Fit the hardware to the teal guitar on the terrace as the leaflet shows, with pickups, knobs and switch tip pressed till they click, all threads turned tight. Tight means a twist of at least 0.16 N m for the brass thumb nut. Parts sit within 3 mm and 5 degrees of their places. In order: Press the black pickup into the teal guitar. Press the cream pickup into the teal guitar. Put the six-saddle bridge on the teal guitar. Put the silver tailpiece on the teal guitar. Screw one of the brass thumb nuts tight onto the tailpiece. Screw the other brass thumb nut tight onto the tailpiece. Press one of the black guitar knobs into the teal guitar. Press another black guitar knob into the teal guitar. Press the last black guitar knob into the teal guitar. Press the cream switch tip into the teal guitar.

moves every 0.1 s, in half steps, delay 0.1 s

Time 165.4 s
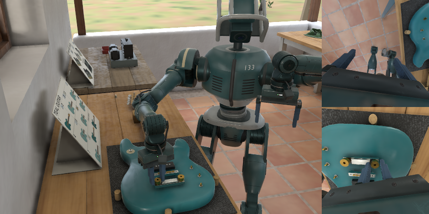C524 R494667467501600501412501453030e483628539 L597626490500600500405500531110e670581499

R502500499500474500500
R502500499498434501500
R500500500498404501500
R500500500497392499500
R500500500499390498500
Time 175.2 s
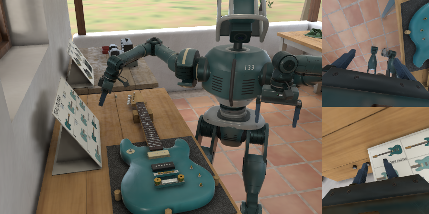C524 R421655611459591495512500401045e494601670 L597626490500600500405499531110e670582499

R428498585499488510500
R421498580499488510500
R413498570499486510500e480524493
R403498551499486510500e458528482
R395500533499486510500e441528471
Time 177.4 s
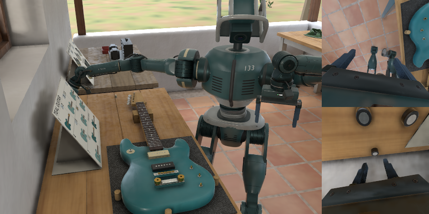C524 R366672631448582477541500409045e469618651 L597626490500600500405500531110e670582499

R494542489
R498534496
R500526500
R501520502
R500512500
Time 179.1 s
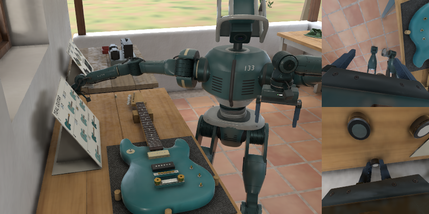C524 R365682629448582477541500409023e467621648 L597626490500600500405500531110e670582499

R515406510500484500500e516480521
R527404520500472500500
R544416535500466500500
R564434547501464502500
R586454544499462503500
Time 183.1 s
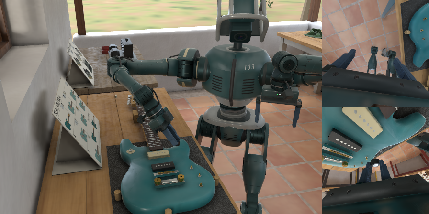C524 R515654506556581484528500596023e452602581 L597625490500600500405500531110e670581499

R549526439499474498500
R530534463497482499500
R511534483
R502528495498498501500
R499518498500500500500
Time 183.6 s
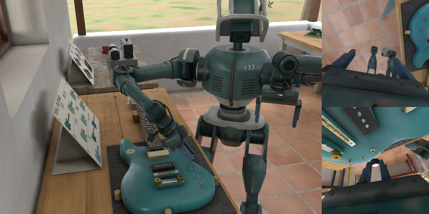C524 R526662492558581496506500600023e460606560 L597626490500600500405500531110e670581499

R498510501
hold
hold
hold
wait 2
R500510500
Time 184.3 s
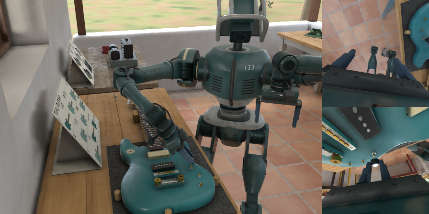C524 R526664492558581496506500600023e460606560 L597626490500600500405500531110e670581499

R502520499
R502522499
R500516500
R500512500
R500510500
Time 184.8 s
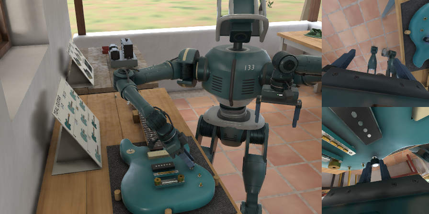C524 R526668492558581496506500600023e460608560 L597626490500600500405500531110e670581499

R500508500
hold
hold
hold
R502508499
R504516500
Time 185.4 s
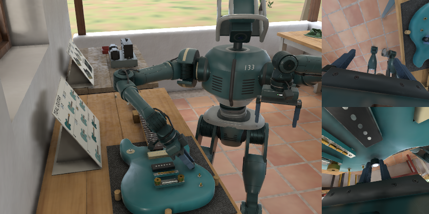C524 R526670492558581496506500600023e460609559 L597626490500600500405500531110e670581499

R504520500
R504524500
R504526500
hold
hold
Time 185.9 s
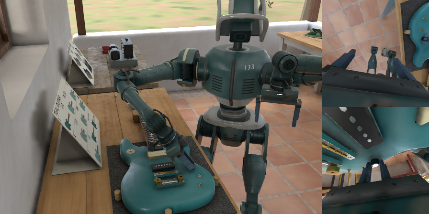C524 R526670492559581496506500600023e460610559 L597626490500600500405500531110e670581499

R503516501e503498494
R502510499e503494494
R500502500
R497496499
hold
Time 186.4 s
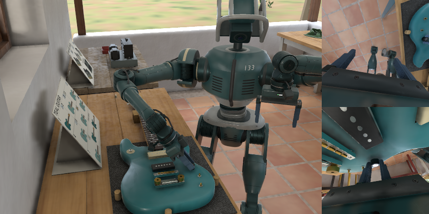C524 R526670492558581496506500600023e460609559 L597626490500600500405500531110e670582499

hold
hold
R497496499500500500512
hold
hold
R500498500
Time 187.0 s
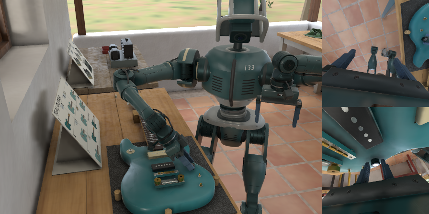C524 R526670492558581496506500600035e460609559 L597626490500600500405500531110e670582499

hold
hold
R499466503
R493436508501500502510
R472428531500502504500
R452444558499506507500
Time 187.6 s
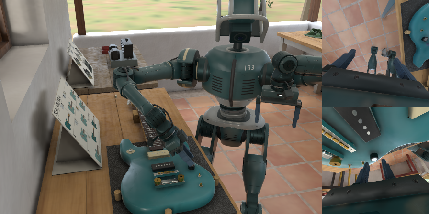C524 R525663493558581496506500600037e460606561 L597626490500600500405500531110e670582499

R438464577500508509500
R436482587502508508500e466486601
R438496591503508510500
R443500595503508510500
R446502598503508510500
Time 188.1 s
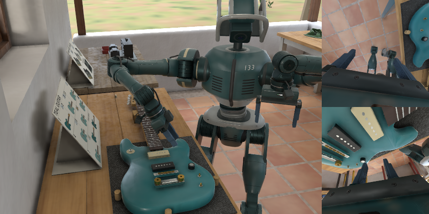C524 R511654512552585493513500599045e451601584 L597626490500600500405499531110e670581499

R447502599503508510500
R449502599503508510500
R450504600503508510500
R453504601503508510500
R454504603503508510500
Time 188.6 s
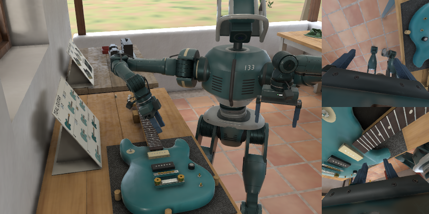C524 R497655538543590490521500598045e451607615 L597626490500600500405499531110e670582499

R451502602503506510500e546538614
R450502600503508510500e557546608
R449502599505508509500
R447502599505508509500
R443504600505508509500
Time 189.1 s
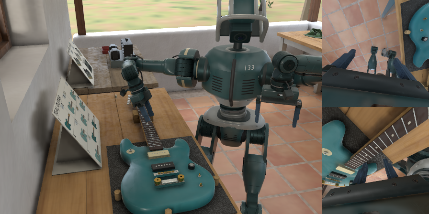C524 R485655564535593489529501596045e464617644 L597626490500600500405499531110e670581499

R441504596505508509500e573500576
R436502592505508509500e569472567
R431500590505508509500e565458556
R425500589505506509500e556458544
R422502586506508511500e544466531
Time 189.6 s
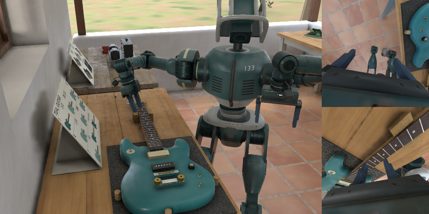C524 R469655589528595489536500593045e482616663 L597626490500600500405500531110e670582499

R421502580506508511500e532464521
R416500576503508510500e521468514
R412500573503508510500e506482503
R408500569505508509500
R405500563506508511500
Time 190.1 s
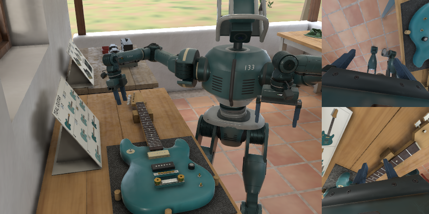C524 R446655612518598491543500590045e490608668 L597626490500600500405500531110e670582499

R403502560506508511500
R401502556505508509500e466498480
R399500553505510509500e458500473
R397502549505510509500e456498469
R396502548506508511500e453494464
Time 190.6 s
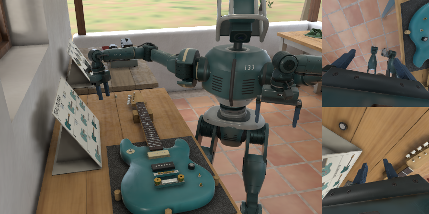C524 R423655626512599493549500587045e483607664 L597626490500600500405500531110e670582499

R394508544506508511500e446494455
R394518540506508511500e438500445
R400534534505508509500e440510440
R411548528505508509500
R437558518505508509500
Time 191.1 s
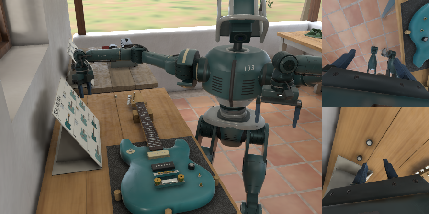C524 R395660638504600497556500583045e466607648 L597625490500600500405499531110e670581499

R468560508506506506500
R488546502
R495532498
R499518498
R499508498
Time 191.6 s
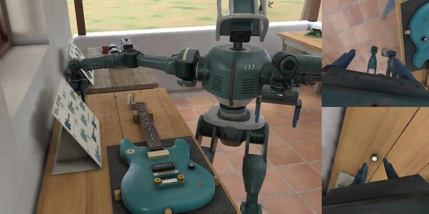C524 R389672641501600500559500581045e463610644 L597626490500600500405500531110e670581499

R500502500
hold
hold
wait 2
R499520498
R499540494
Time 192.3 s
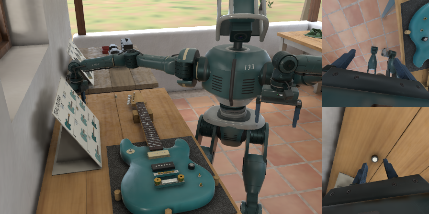C524 R389673640500600500559500581045e463610644 L597626490500600500405500531110e670581499

R499544494
R499534498
R501524502
R500520500
hold
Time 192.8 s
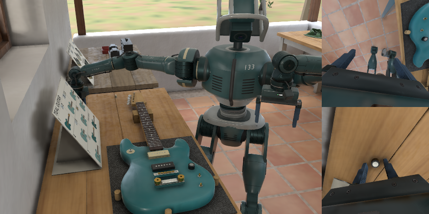C524 R389682640501600500559500581045e462612642 L597626490500600500405500531110e670581499

hold
R500500500
R500500500500500500460
R500500500500500500460
R500500500500500500461
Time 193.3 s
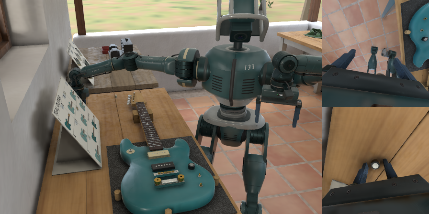C524 R389683640500600500559500581039e462612642 L597626490500600500405500531110e670581499

hold
hold
hold
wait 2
R500466500e508498510
R504430498500502500500
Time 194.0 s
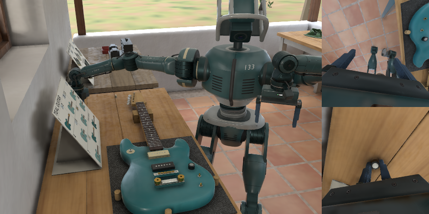C524 R389683640500600500559500581023e462612642 L597626490500600500405500531110e670581499

R514408492500510500500
R530404484500518500500
R552414469500524500500
R570432457500526500500e548484554
R582454446499526498500e550494550
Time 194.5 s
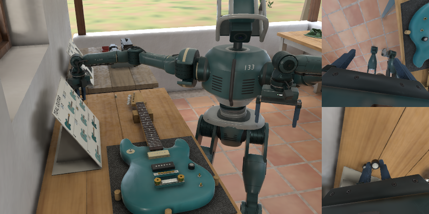C524 R394662636500600500567500574023e468606651 L597626490500600500405500531110e670581499

R590474439499526498500e546496543
R592488434498526496500e539496533
R592496431498526496500e533502527
R590500430499526498500e524504519
R589502429501526497500e519498515
